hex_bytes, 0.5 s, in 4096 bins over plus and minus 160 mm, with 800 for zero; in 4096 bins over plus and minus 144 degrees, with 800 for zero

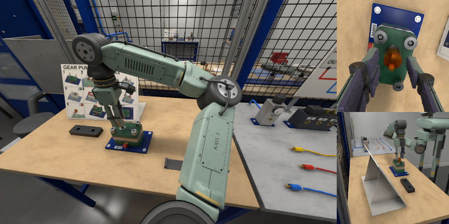R -197 304 334, 0 100 0, -7 0 100, 40. Base. Camera 1296, 0 63 78, 100 0 0

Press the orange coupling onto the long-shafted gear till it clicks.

72563F5007178727FE402800800800
